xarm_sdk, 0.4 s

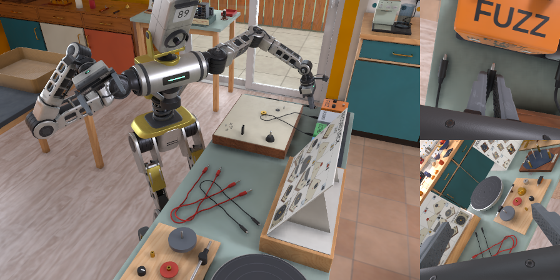R 299 -331 432, 90 5 -43, -15 -89 -43, 110. L 202 708 49, 25 18 -95, 58 -81 0, 11. Base. Camera 1273 -551 948, -70 42 -58, 52 85 -1
right.set_servo_cartesian([299.3, -331.2, 432.0, -135.1, -52.8, -48.0])
right.set_gripper_position(850)
left.set_servo_cartesian([202.3, 707.7, 48.8, -179.8, -17.7, 35.6])
left.set_gripper_position(82)
base.move(0.0, 0.0, 0.0)

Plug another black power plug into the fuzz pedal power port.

right.set_servo_cartesian([299.5, -331.4, 432.2, -135.1, -52.8, -48.0])
left.set_servo_cartesian([205.8, 705.3, 49.3, -179.9, -17.7, 35.6])
left.set_gripper_position(0)
